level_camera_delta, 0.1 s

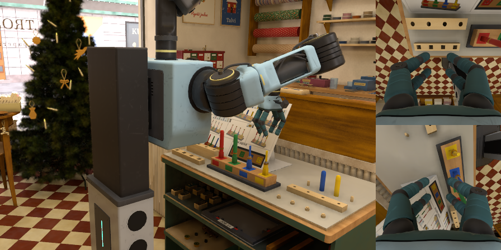R 299 287 1158, 0 100 1, -93 0 -37, 32, tips 18 -24 131, 19 24 131, -19 24 131, -19 -23 131. L 19 287 1378, 1 100 -1, 61 -1 -79, 30, tips 18 23 131, 19 -23 131, -19 -23 131, -19 23 131. Base. Camera 481, 0 23 97, 100 -1 0

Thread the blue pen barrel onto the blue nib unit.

R555500459499433499500t500500500i500500500m500500500r500500500 L500500500500500500499t500501500i500500500m500500500r500500500
